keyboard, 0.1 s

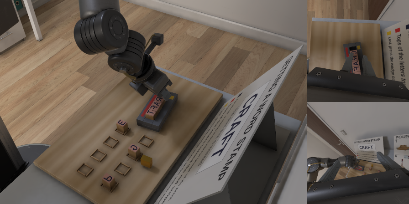R -263 202 387, 92 34 18, 6 34 -94, 110. L 5 589 637, 34 88 33, 69 1 -73, 28. Camera 680, -2 70 71, 100 3 0

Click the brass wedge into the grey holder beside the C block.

L> a2 s11 i1 e10 l1
